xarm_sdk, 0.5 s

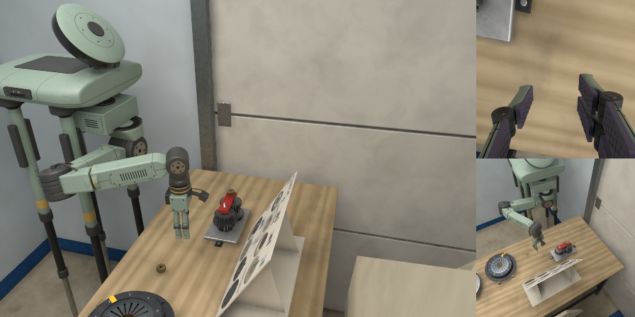R 564 -211 108, -1 1 -100, 28 -96 -1, 49. Base. Camera 1111 -1110 925, -32 82 -48, 93 36 -2
arm.set_servo_cartesian([564.1, -211.3, 107.7, -179.3, 0.2, 16.5])
arm.set_gripper_position(345)
base.move(0.0, 0.0, 0.0)

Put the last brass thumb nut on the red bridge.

arm.set_servo_cartesian([535.1, -301.9, 58.9, -179.7, 0.2, 66.4])
base.move(0.1, 0.0, 0.0)
